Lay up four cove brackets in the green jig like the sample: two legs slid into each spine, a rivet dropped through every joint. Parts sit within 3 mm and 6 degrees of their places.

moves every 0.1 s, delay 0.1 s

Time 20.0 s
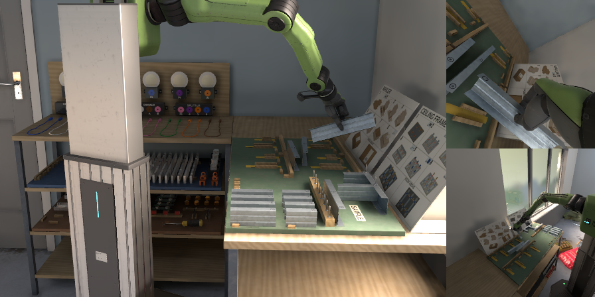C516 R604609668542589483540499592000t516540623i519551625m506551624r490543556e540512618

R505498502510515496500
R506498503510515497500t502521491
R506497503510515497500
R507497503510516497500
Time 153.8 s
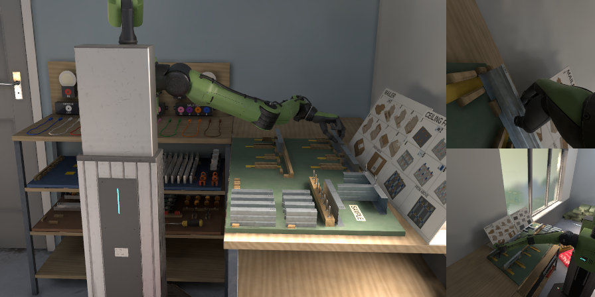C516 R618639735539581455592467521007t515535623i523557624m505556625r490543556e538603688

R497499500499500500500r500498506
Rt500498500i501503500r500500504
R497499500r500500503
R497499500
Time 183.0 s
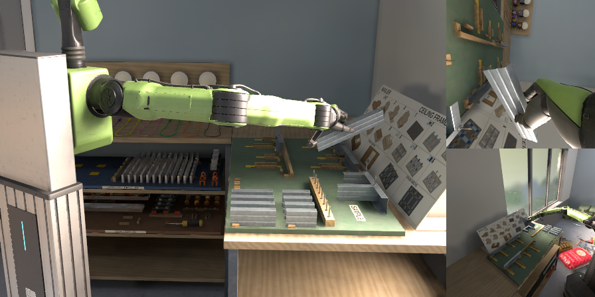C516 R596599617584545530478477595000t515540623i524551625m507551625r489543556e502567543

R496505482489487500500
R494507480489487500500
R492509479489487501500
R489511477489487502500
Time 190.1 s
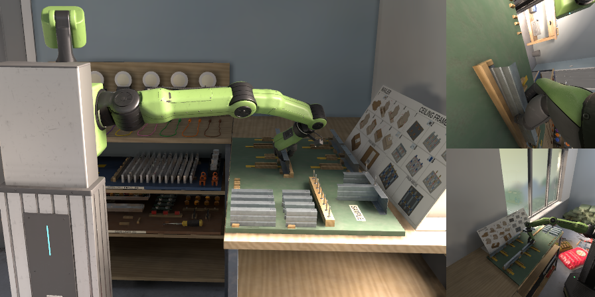C516 R556638672513576563401515503000t515539624i524551625m508549625r489543556e512576617

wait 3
R500500500
R500496500
R500491500500500502500
R500486499
R500485500500500501500
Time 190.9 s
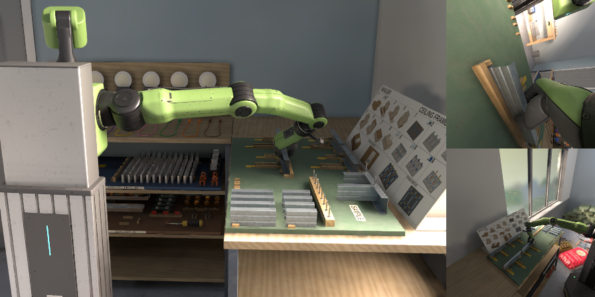C516 R556637672512577563401513503000t516539624i524552625m508549625r489543556e512576617

R500486500500500501500
R500491500
hold
hold
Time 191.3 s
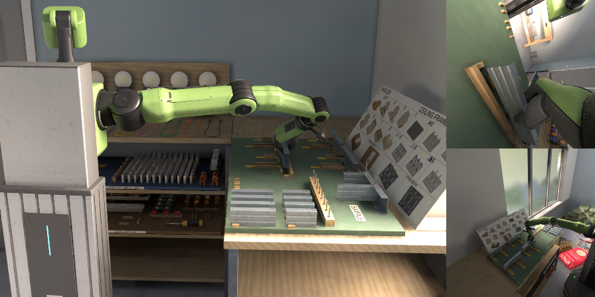C516 R556632672511577563401512502000t516539624i524552625m508549625r489543556e512574618

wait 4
R498501500501500500500
R497503501501499501500
R497506501501499500500
R498510500
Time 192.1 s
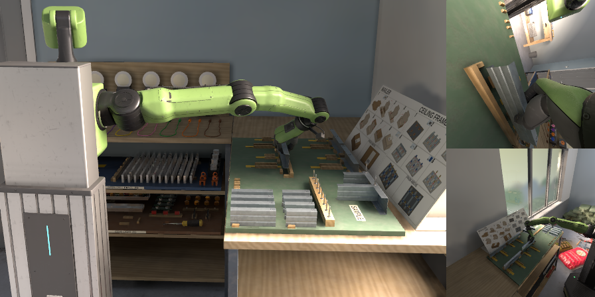C516 R555632672510576564401511502000t516539624i524552625m508549625r489543556e512575617

R501510499500500498500
R503508499500500497500
R502507500500500498500
R500507500
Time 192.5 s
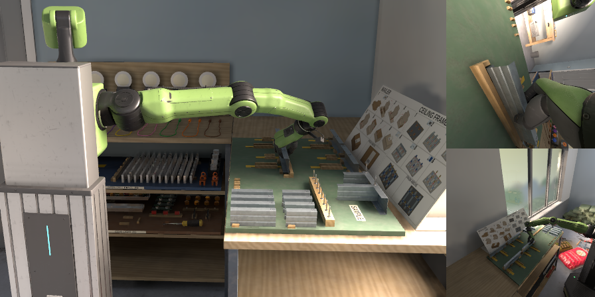C516 R556636672512576564401514502000t516539624i524552625m508549625r489543556e512576617

R499507500500500499500
R499506500500500499500
R500504500t502524489
hold
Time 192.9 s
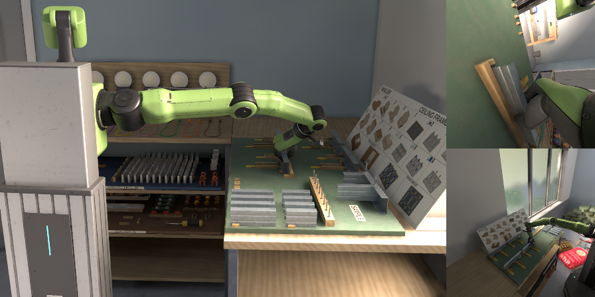C516 R556639672513575564401515502000t516539624i524552625m508549625r489543556e512576616

hold
hold
hold
hold
hold
R500500500
hold
hold
hold
hold
R500500500
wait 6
Rt501520492i499495498m497489494
R499501501t500508497i500498499m499496498
Rt500499500i500501500m500501500
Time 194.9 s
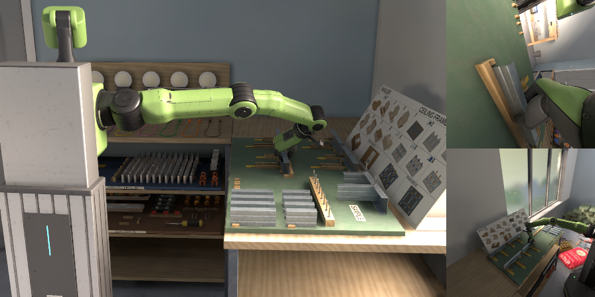C516 R556639672513575564401515502000t516539624i524552625m508550625r489543556e512576616

R500500500t500498500i500502500m500502500
R499500500t500498500i500503500m500503500
Rt500497500i500504500m500504500
R498500500500500500500t499489500i500511500m500515500r500498504
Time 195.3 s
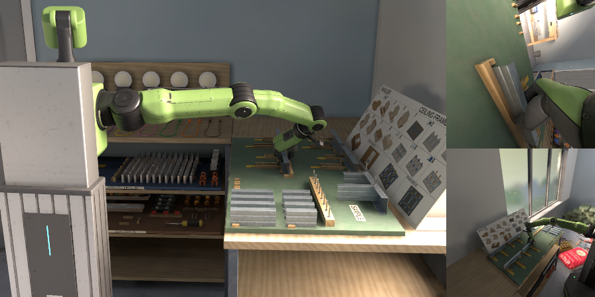C516 R556639672513575564401515502001t516537624i524554625m508552625r489543556e512576616

R498499500500500501500t499484500i500515501m500518500r501497506
R498499500t500490500m499514500r501498507
R498499500i500507500m498507500r500499506
R498499501499500501500r500500504
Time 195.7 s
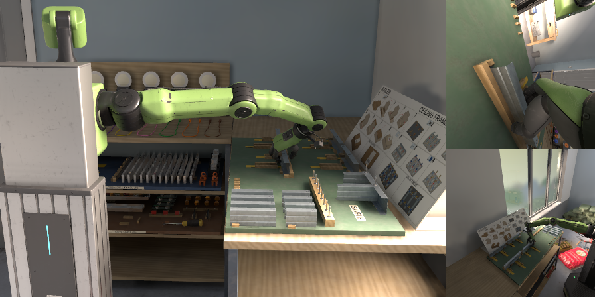C516 R555639672512576564401514502031t515523624i524569626m508570625r490540563e512576616

R498498501
R498498500500499501500
R498497500500499501500
R499493500
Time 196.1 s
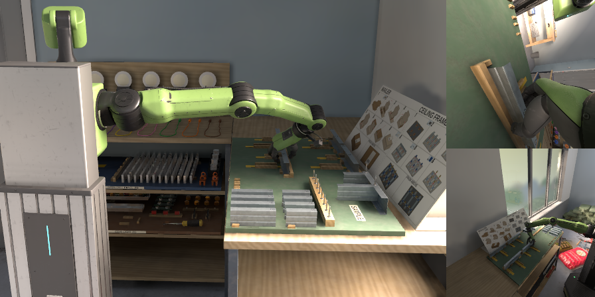C516 R554639672510576564401513501033t515523624i524571625m506571625r490540565e512576617

R500488500499500501500
R500484500499500502500
R499483500
R500489500500499501500r500500501
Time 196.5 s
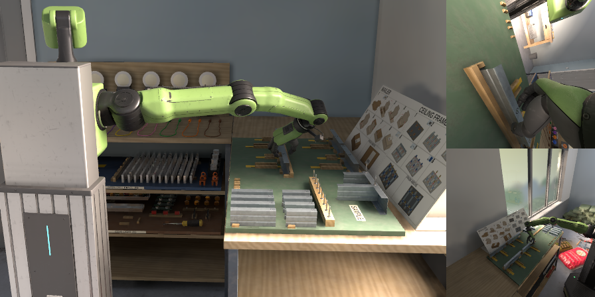C516 R554633672508577563401510501033t515523624i524571625m506571625r490540565e512575618

hold
hold
hold
R500499500
R500496500e500496500
